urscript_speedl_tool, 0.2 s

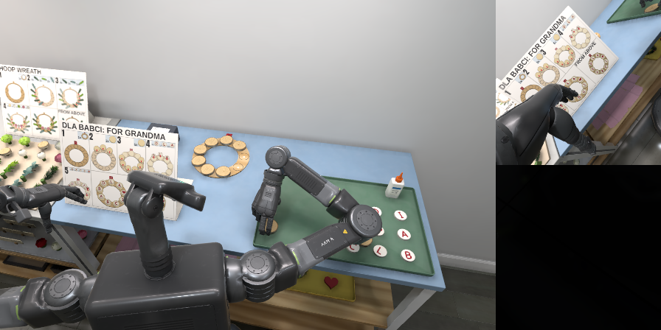R 64 843 575, 0 100 0, -36 0 -93, 64, tips 14 8 124, 24 86 125, 7 86 126, -10 40 66, -22 39 59. L -538 734 531, 3 100 3, -52 4 -86, 96, tips 15 12 123, 21 -106 124, 4 -106 125, -13 -107 122, -28 -104 102. Base. Camera 880, -1 71 70, 100 1 0

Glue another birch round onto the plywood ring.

speedl(in_tool([0.001, 0.000, 0.050, 0.00, 0.00, 0.00]), a=5) # right
rq_move(85) # right
set_thumb([0.000, 0.000, 0.000]) # right
set_index([0.000, 0.000, 0.000]) # right
set_middle([0.000, 0.000, 0.000]) # right
set_ring([0.000, 0.000, 0.000]) # right
set_little([0.000, 0.000, 0.000]) # right
speedl(in_tool([0.000, 0.000, 0.000, 0.00, 0.00, 0.00]), a=5) # left
rq_move(0) # left
set_thumb([0.000, 0.000, 0.000]) # left
set_index([0.000, 0.000, 0.000]) # left
set_middle([0.000, 0.000, 0.000]) # left
set_ring([0.000, 0.000, 0.000]) # left
set_little([0.000, 0.000, 0.000]) # left
set_base([0.000, 0.000, 0.00])
